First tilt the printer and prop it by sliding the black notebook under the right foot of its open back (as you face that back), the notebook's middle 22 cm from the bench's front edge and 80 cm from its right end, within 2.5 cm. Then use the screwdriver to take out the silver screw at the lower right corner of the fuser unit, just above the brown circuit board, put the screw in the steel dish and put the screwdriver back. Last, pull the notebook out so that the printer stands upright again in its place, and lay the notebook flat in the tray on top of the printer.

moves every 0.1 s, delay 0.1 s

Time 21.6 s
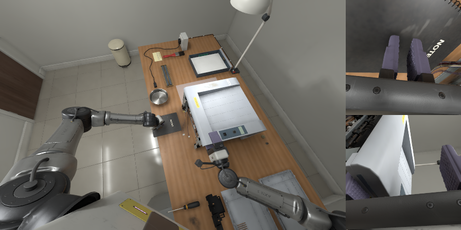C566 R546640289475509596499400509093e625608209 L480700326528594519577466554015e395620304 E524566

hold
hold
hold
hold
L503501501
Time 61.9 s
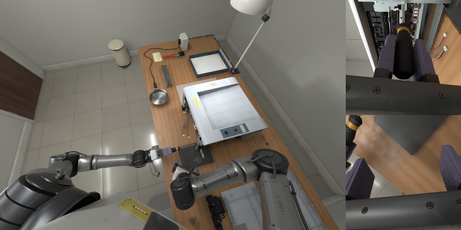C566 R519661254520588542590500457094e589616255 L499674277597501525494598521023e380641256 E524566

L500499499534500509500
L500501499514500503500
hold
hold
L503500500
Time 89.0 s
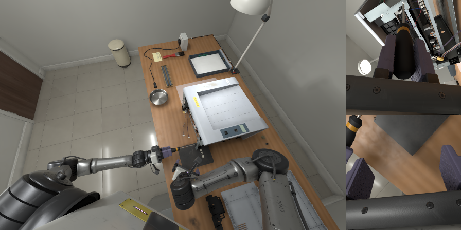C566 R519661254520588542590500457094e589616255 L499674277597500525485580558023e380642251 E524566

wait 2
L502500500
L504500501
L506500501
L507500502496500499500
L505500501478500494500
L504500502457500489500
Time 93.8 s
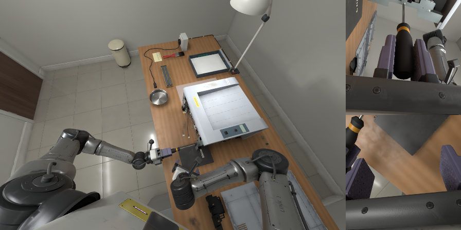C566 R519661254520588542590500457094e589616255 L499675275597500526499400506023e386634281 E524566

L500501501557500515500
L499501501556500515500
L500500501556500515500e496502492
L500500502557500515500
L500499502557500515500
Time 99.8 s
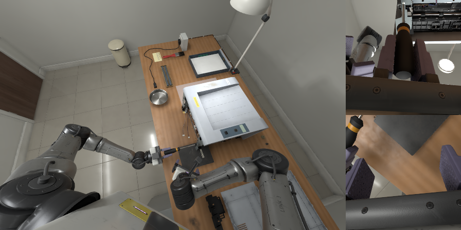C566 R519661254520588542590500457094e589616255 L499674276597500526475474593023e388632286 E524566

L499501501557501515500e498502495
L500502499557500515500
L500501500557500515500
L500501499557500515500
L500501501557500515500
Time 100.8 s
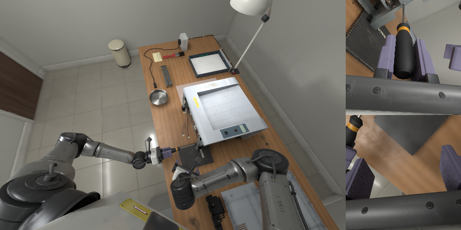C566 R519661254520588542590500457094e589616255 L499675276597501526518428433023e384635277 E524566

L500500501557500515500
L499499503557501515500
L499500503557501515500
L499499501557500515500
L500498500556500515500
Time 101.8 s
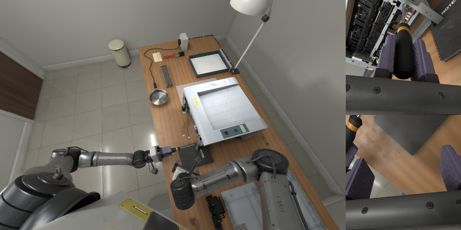C566 R519661254520588542590500457094e589616255 L499675277597500525508596472023e380640261 E524566

L500498499556500515500
L500499500553500514500
L500499500535500509500
L500500500
hold
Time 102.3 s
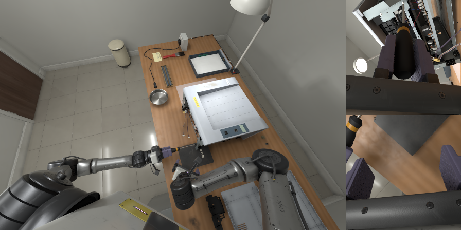C566 R519661254520588542590500457094e589616255 L499674277597500525485581556023e380642251 E524566

hold
L502500500
L503500500500500500500
L505500501
L506500502496500499500
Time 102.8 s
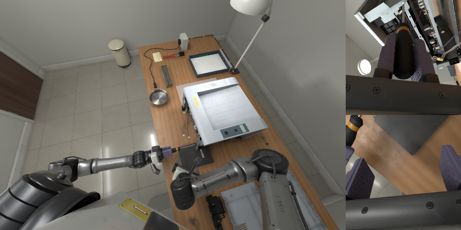C566 R519661254520588542590500457094e589616255 L499674277597500525485580558023e381643250 E524566

L505500502478500494500
L504499502457500489500
L504500502446500486500
L503500502443500485500
L504502502443500484500
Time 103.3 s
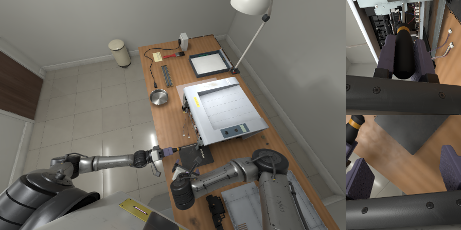C566 R519661254520588542590500457094e589616255 L500674277597501526496599513023e381642256 E524566

L504501502442500484500
L504500502443500485500
L504500501443500485500
L504500502443500485500
L504501501442500484500
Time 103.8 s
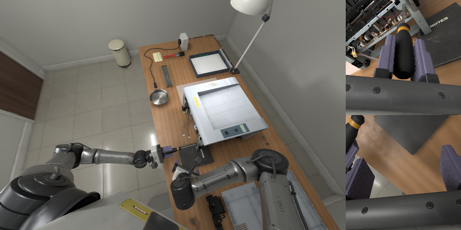C566 R519661254520588542590500457094e589616255 L500675277597501525519563424023e383639268 E524566

L504500501442500485500
L504500500442499485500
L504500500443499485500
L504500500443499485500
L504499501442500485500
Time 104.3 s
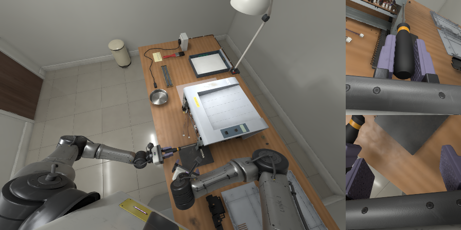C566 R519661254520588542590500457094e589616255 L500675276597500525524464410023e385637276 E524566

L504499501442500485500
L504499501442500485500
L504498502442500486500
L504498502442500486500
L504499502442500485500
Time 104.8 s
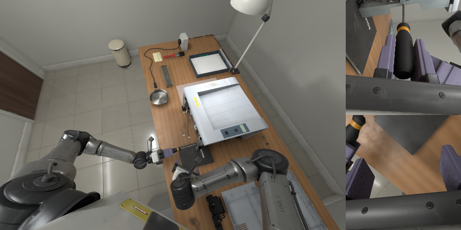C566 R519661254520588542590500457094e589616255 L501675276597500525504401484023e387635281 E524566

L504499501442499485500
L504498502443500486500
L504498502443500486500
L504499502442500485500
L503499502442500485500
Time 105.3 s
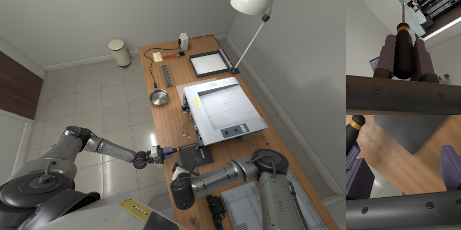C566 R519661254520588542590500457094e589616255 L501674276597500525481435574023e388633285 E524566

L503499502442500485500
L504499502442500485500
L503500502446500486500
L499500501465500491500
L495500500489501497500
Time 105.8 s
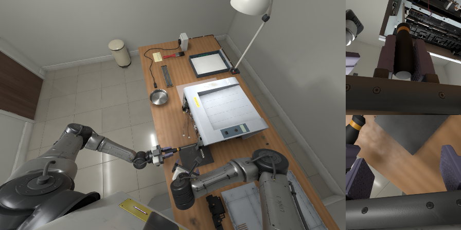C566 R519661254520588542590500457094e589616255 L500674276597500526475532592023e390632288 E524566

L495500499519501505500e496497501
L496500498542500511500e497500498
L499500499554500514500e497502495
L501500498556500515500
L501501499557500515500
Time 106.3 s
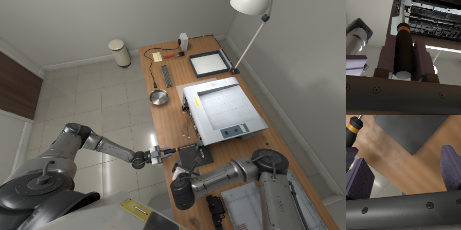C566 R519661254520588542590500457094e589616255 L499674276597500525475495597023e388631287 E524566

L500501499557500515500
L500501499557500515500
L500500499556500515500e498503494
L500501500557500515500
L500502500557500515500
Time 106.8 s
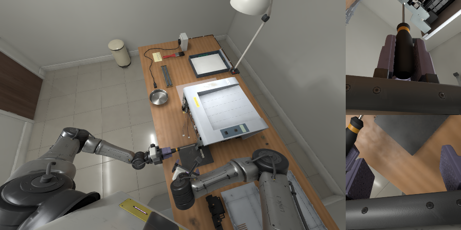C566 R519661254520588542590500457094e589616255 L499674275597501525489411545023e386633283 E524566

L500502500557500515500
L500501500557500515500
L500501501557500515500
L500501501557500515500
L499500502557501515500
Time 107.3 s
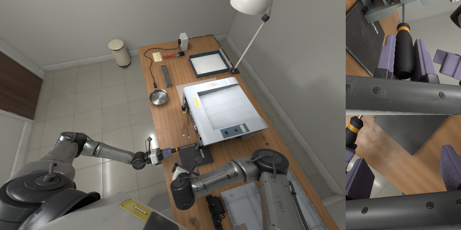C566 R519661254520588542590500457094e589616255 L499675275597501526514415449023e384635278 E524566

L499499502556501515500
L499500502557500515500
L500501501557500514500
L500501501557500514500
L500498501556500515500
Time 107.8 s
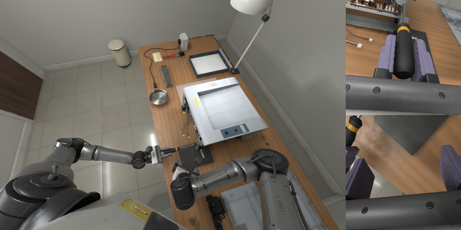C566 R519661254520588542590500457094e589616255 L499675276597500525525503403023e382637272 E524566

L499498501556500515500
L499499500557500515500
L500499501557500515500
L501498501557500515500
L500498500557500515500
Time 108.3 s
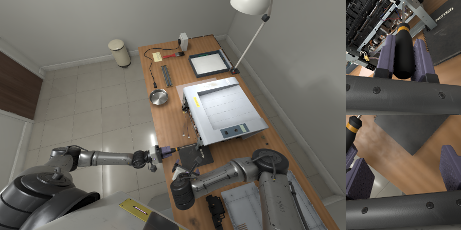C566 R519661254520588542590500457094e589616255 L499674277597500526510592462023e380640260 E524566

L500498499556500515500
L500498499556500515500
L500498499553500514500e500502487
L500499499534500509500
L500500500514500503500
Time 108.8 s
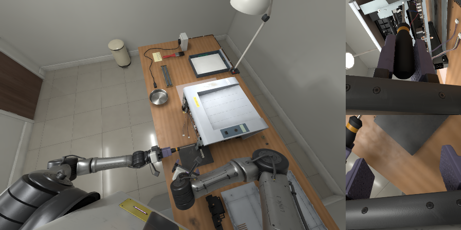C566 R519661254520588542590500457094e589616255 L499674276597501526487587548023e380642252 E524566

hold
hold
L502500501
L504500502
L507500502
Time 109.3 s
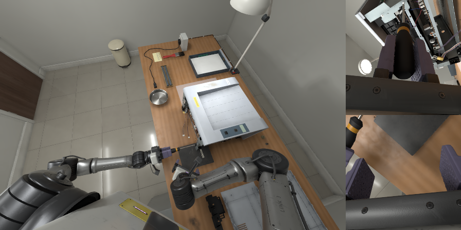C566 R519661254520588542590500457094e589616255 L499674276597500526485580558023e380642252 E524566

L507500502496500499500
L504498502477500495500
L504500502457500489500
L504500502446500486500
L504502502443500484500
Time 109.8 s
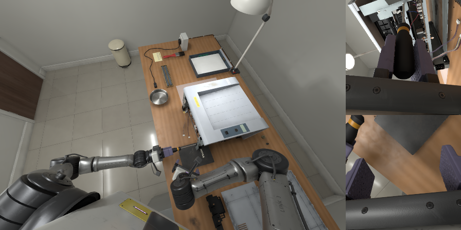C566 R519661254520588542590500457094e589616255 L500674277597501526491594532023e381642255 E524566

L504500502443500485500
L504501501443500484500
L504500502443500485500
L504501501443500484500
L504501501442500484500
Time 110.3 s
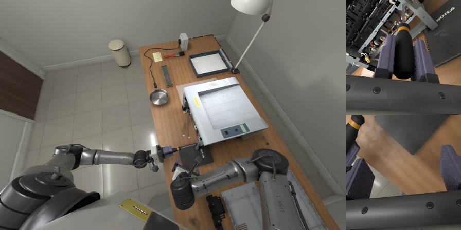C566 R519661254520588542590500457094e589616255 L500675277597501526516577438023e382639266 E524566

L504501501442500484500
L504499501442500485500
L504499501443500485500
L505499500443499485500
L505500500443499484500
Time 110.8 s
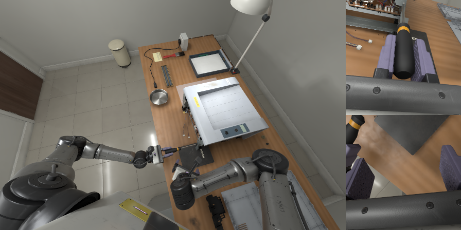C566 R519661254520588542590500457094e589616255 L500675276597501525524474406023e385636277 E524566

L505498501442499485500
L504498502442500485500
L504499502443500485500
L504499501443499485500
L504499501442499485500
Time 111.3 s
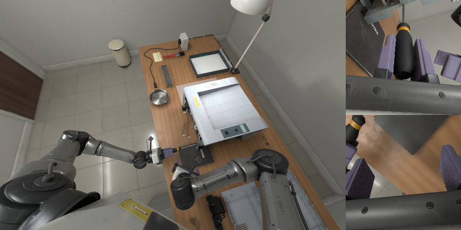C566 R519661254520588542590500457094e589616255 L500675276597500525509407465023e387635281 E524566

L504499501442499485500
L504499503442500485500
L504497503442500486500
L504498503443500486500
L504499502442499485500
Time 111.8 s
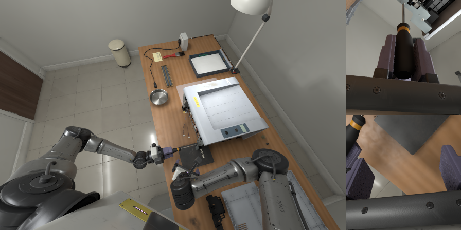C566 R519661254520588542590500457094e589616255 L500674276597500525485421560023e388633285 E524566

L504500502443499485500e506498509
L504499503443500486500
L504499505443501486500
L503500503445500486500
L500500500464499491500
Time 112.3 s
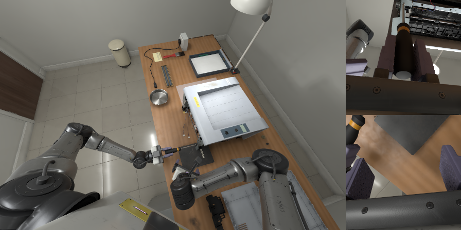C566 R519661254520588542590500457094e589616255 L500673276597500525475513596023e390632289 E524566

L496499500489500498500
L495499498519500506500
L496500498542500511500
L500501497554500514500
L501501499557501515500e499502496
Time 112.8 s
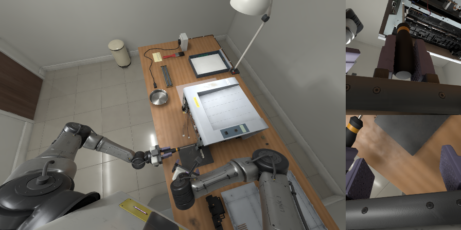C566 R519661254520588542590500457094e589616255 L499673276597501526475515596023e388631288 E524566

L501501499557500515500
L500501500557500515500
L500501498557500515500
L500501499557500515500
L500501500557500515500
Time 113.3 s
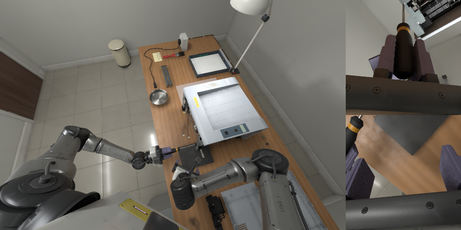C566 R519661254520588542590500457094e589616255 L499674275597501526487416553023e386633283 E524566

L500501500556500515500
L499501501556501515500
L499501502557501515500
L500501501557500515500e498502494
L500502501557500514500
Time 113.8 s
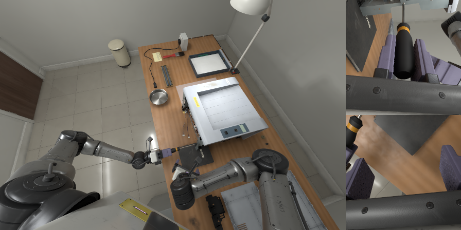C566 R519661254520588542590500457094e589616255 L499675276597501525509406466023e385634280 E524566

L500501501557500515500
L500500502557500515500
L499499500556500515500
L500500500556500515500
L500499501557500515500
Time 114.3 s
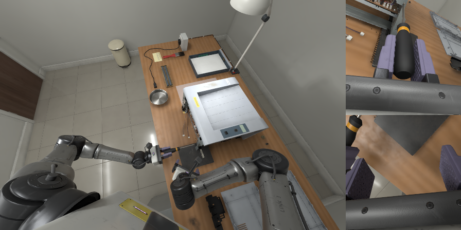C566 R519661254520588542590500457094e589616255 L499675276597501526525482405023e383636275 E524566

L500499503557501515500
L499499503557501515500
L499498501556500515500
L500498499556500515500
L500498498557500515500
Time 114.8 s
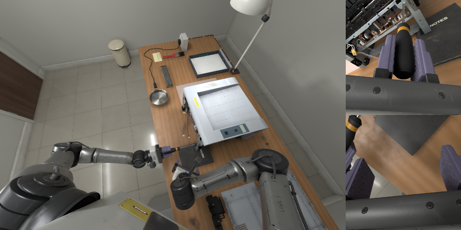C566 R519661254520588542590500457094e589616255 L499675277597501525516576437023e381638266 E524566

L500499500557500514500
L500500500557500514500
L500499499556500515500
L500499499553500514500
L500499500534500509500
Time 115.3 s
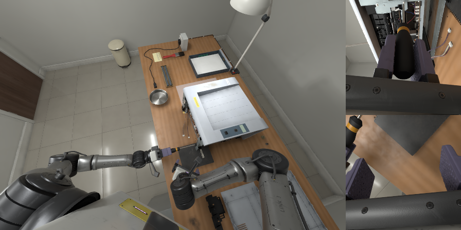C566 R519661254520588542590500457094e589616255 L499674276597500525492595531023e380641255 E524566

L500499501514500504500
hold
L500499500
hold
L502499500
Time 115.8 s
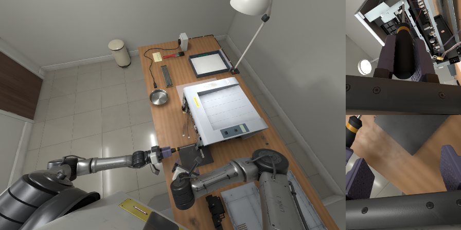C566 R519661254520588542590500457094e589616255 L499674276597501526484580558023e380642252 E524566

L504500500
L506500501
L506500501496500499500
L504500502478500494500
L504501502457500488500
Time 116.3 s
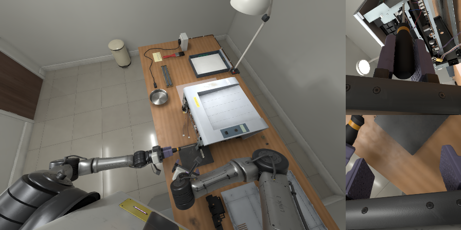C566 R519661254520588542590500457094e589616255 L500674277597501526485583554023e381643252 E524566

L504501502446500485500
L504500502443500485500
L504500502443500485500
L504501501442500484500
L504501501442500484500
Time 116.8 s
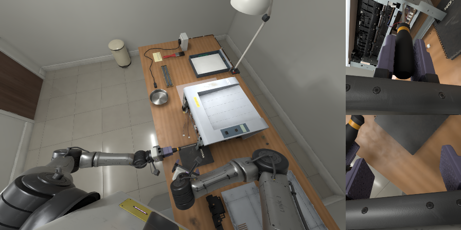C566 R519661254520588542590500457094e589616255 L500674277597501526509593464023e381640262 E524566

L504501501443500484500
L504500501443500485500
L504500501443500485500
L504501501443500484500
L504500501442500484500
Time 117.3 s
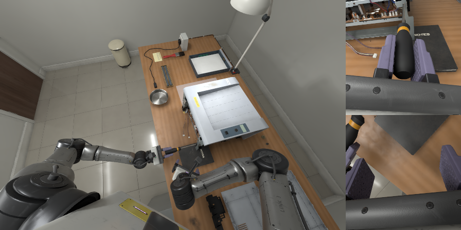C566 R519661254520588542590500457094e589616255 L500675276597501526525515404023e383637272 E524566

L504499501442500485500
L504499501442500485500
L504499501443500485500
L505499500443499485500
L505499500443499485500
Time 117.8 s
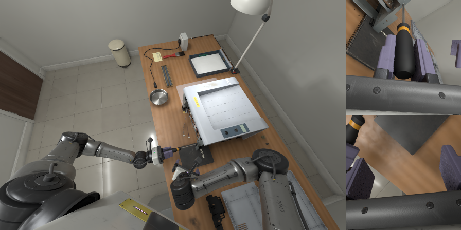C566 R519661254520588542590500457094e589616255 L500675276597501525516423439023e386635279 E524566

L504498500442499485500
L504498502442500485500
L504498502443500485500
L504500502443500484500
L504498502442500485500
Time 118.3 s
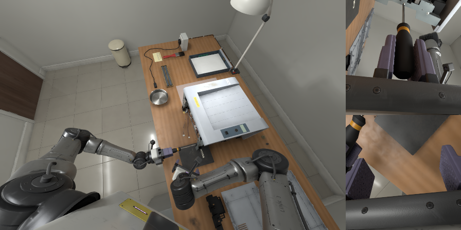C566 R519661254520588542590500457094e589616255 L500674275597500525492406533023e387634283 E524566

L504498502442500485500
L504498502442500485500
L504499503443500485500
L504499503443500485500e506497510
L504499503442500485500e506497510
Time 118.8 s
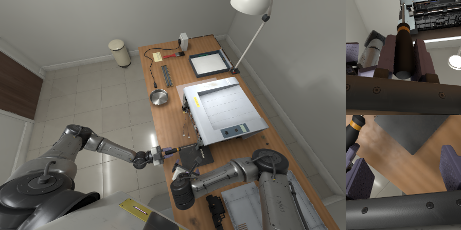C566 R519661254520588542590500457094e589616255 L500674276597500525475482595023e389633286 E524566

L503499503446500486500e504497508
L499499501465500491500
L496500499489500497500
L495500498519500505500
L496500498542500511500
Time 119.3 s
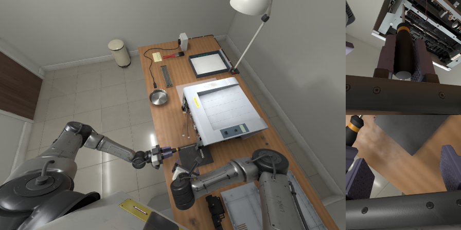C566 R519661254520588542590500457094e589616255 L499673276597500525477540589023e389631289 E524566

L499500499554500514500
L501500498556500515500
L501501499557500515500
L500501499557500515500e498502495
L500502499557500515500
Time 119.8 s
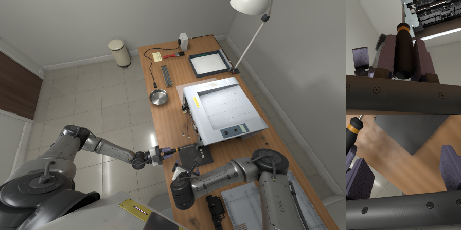C566 R519661254520588542590500457094e589616255 L499674275597500525479446581023e387632285 E524566

L500501499557500515500
L500502499557500515500
L500501500557500515500
L500501501557500515500
L500501501556500515500
